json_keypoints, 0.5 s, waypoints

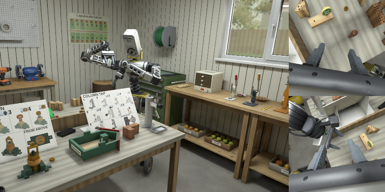R 368 -106 425, 45 49 -74, 74 -67 0, 52. L 410 -54 251, 22 -46 -86, -92 -38 -3, 58. Base. Camera 2127 807 672, -92 -30 -26, -32 94 4
{"right": {"points": [314.4, -165.4, 514.1, 341.6, -81.9, 424.7, 395.0, -130.4, 424.8]}, "left": {"points": [384.3, 1.3, 354.4, 374.6, -69.0, 250.1, 446.3, -39.4, 252.4]}, "base": [0.0, 0.0, 0.000]}

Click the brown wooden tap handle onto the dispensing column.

{"right": {"points": [314.6, -165.7, 513.9, 341.8, -82.1, 424.6, 395.3, -130.6, 424.6]}, "left": {"points": [358.8, -77.6, 235.1, 335.9, -160.2, 142.6, 412.0, -145.3, 142.9]}, "base": [-0.2, 0.0, 0.000]}
